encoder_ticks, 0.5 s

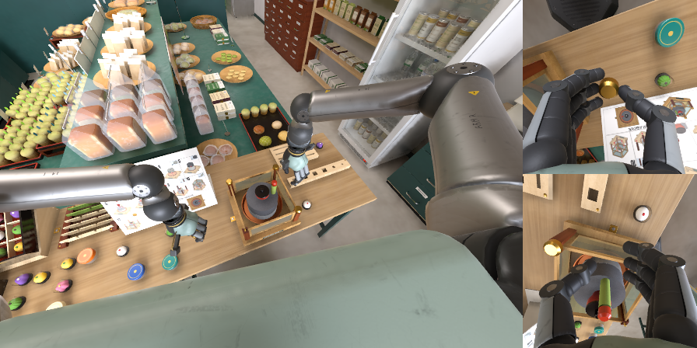R joints 94 39 -112 106 -73 -3 -55, 486 -211 208, -2 -4 -100, -86 -51 4, 37, tips 0 -28 145, 23 26 146, 0 27 147, -23 26 147. L joints 84 46 -112 131 -72 -19 72, 335 191 174, -3 -2 -100, 20 98 -2, 24, tips 0 20 144, 23 -16 146, 0 -22 147, -23 -16 145. Torso joints 935. Base. Camera 125 -13 809, 54 -11 -83, -19 -98 0
3112,2493,774,3252,1223,2018,1424,37,0,-28,145,23,26,146,0,27,147,-23,26,147,3004,2568,776,3541,1232,1836,2863,24,0,20,144,23,-16,146,0,-22,147,-23,-16,145,935,0,0,2048

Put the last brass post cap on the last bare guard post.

3111,2493,774,3253,1224,2017,1424,36,0,-28,145,23,26,146,0,26,147,-23,26,147,3043,2289,773,3495,1238,1889,2813,9,0,15,142,23,-16,146,0,-14,145,-23,-16,145,936,0,0,2048
